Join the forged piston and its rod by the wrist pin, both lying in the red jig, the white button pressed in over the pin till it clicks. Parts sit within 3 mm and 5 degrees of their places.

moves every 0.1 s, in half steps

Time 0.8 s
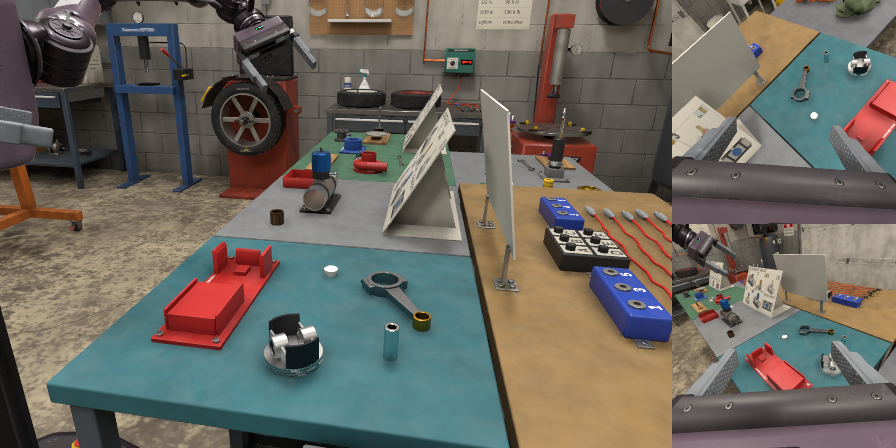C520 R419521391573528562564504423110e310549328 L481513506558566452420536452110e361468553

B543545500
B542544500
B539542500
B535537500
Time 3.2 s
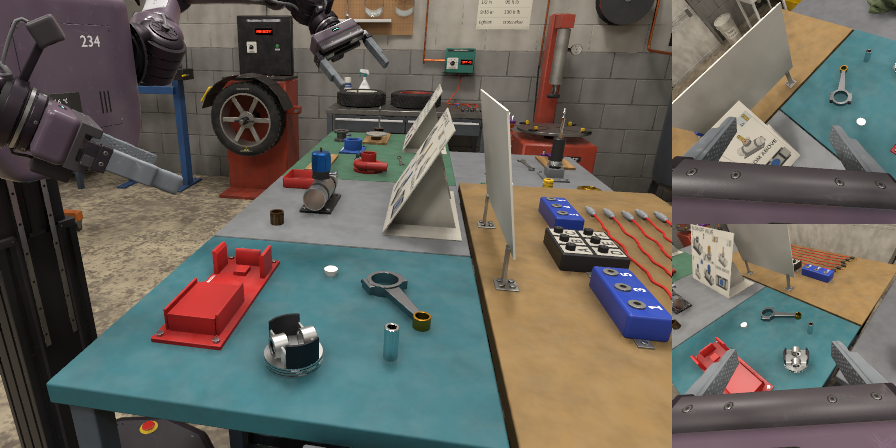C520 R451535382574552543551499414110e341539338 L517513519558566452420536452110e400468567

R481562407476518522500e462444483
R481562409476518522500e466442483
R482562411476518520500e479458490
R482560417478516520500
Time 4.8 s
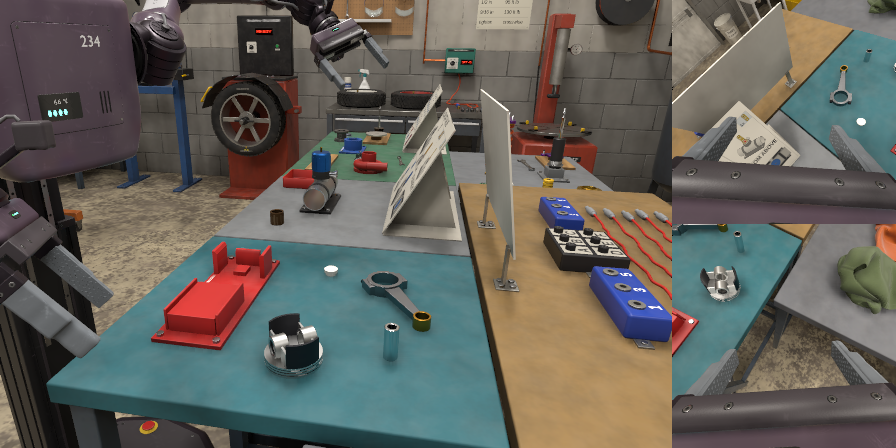C520 R445560348561579508534484407110e333524334 L517513519558566452420536452110e400468567

hold
hold
hold
L497506492
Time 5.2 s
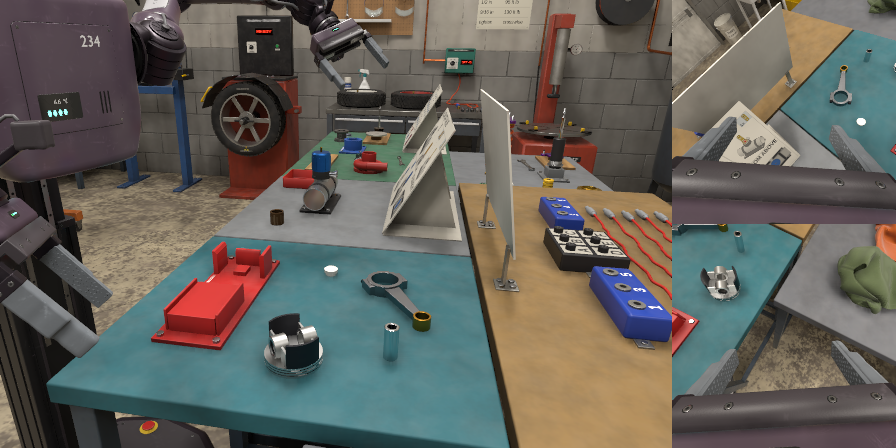C520 R445560348561579508534484407110e333524334 L517513519558566452420536452110e400468567

L496518482500498502500
L493536467
L491552451500496504500
L490564439501496506500
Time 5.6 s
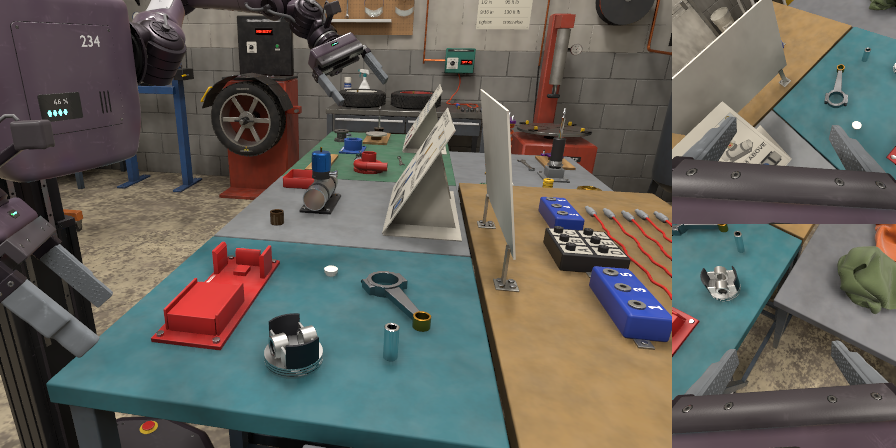C520 R445560348561579508534484407110e333524334 L516523510557567454420533450110e403469568

L489572431501496506500
L487574427501494508500
L487574427501492510500
R496498502 L487572425501490512500
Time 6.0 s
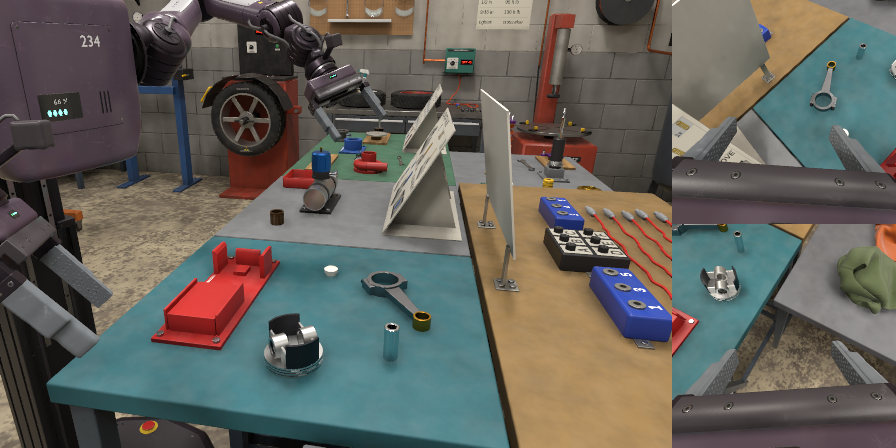C520 R445560348561579508534484407110e333524334 L514540493555572457421528446110e416472570

L487570425501488514500
L487564425504486518500
L487558429504486520500
L488548441502486518500
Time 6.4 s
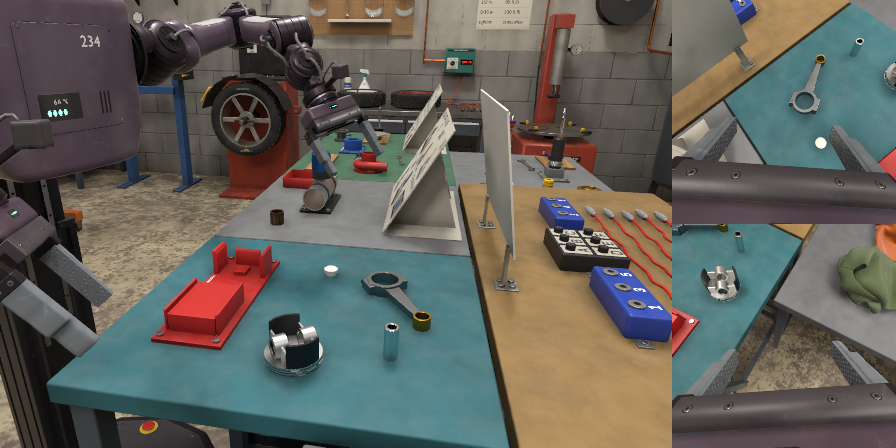C520 R445560348561579508533484407110e332524334 L512554477548580464423519439110e441488568

L490536455502484516500
L490530461502486516500e577654444
L490530461502488516500e564606436
L488528457504488516500e562548436
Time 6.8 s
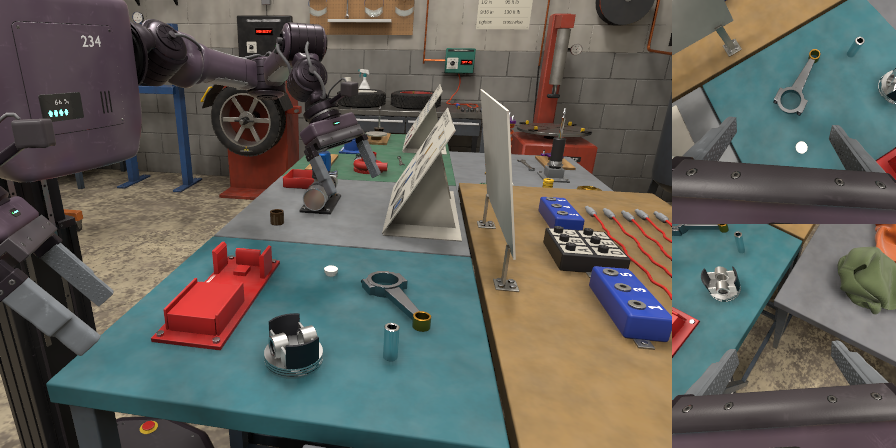C520 R445559349561579508534484407110e332524334 L510561468542585469429510431110e457517558

L488528455504486518500e559502444
L490524459502484520500e553476449
L490524461502484520500e548472453
L488528455502482524500e551468441
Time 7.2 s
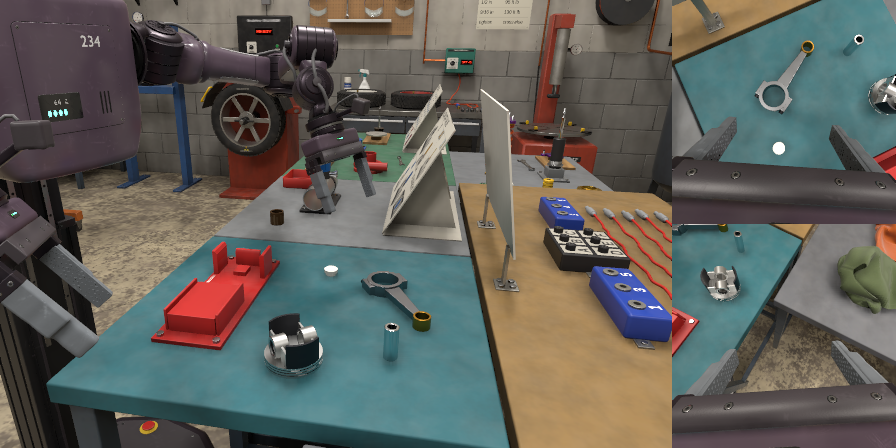C520 R445560348561579508534484407110e332524334 L509567458532591475437501423110e469515547

L484534441503474534500e558464418
L483536431506468540500e559462402
L481536427506464546500e550468395
L477532426505460550500e540476392
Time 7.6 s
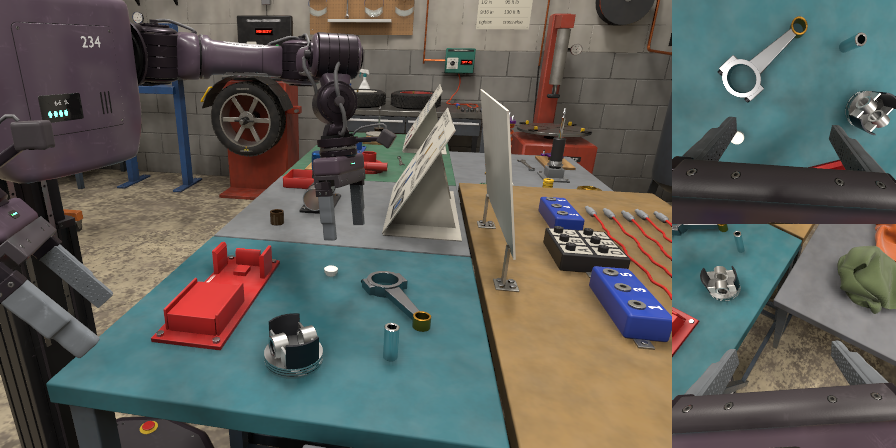C520 R445560348561579508533484407110e332524334 L505575442506598484461487409110e481507527

L475528426505458552500e532476390
R496498502 L477524428505458554500e518478392
L479518428505460554500e511482388
L481514429505460552500e502488389
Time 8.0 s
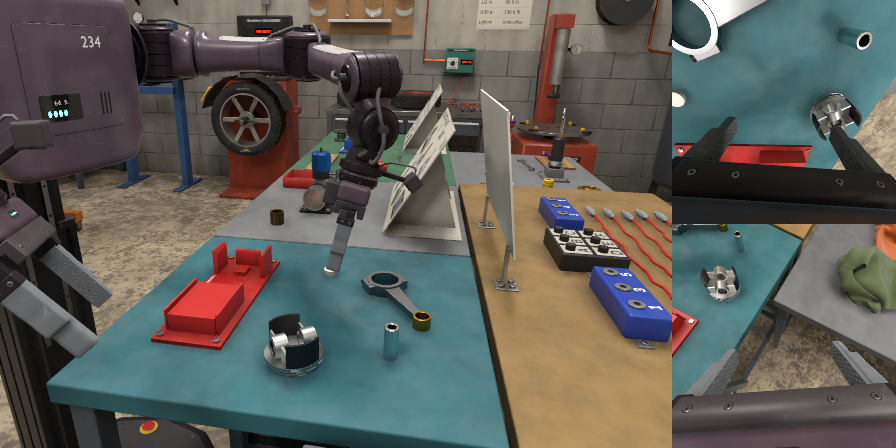C520 R445560348561579508533484407110e332524334 L501581425470594484498483401110e486502503

L481512429505458552500e493494388
L481510429505458552500e481504381
L483506431505460550500e470512378
L486506435502462544500e464526393
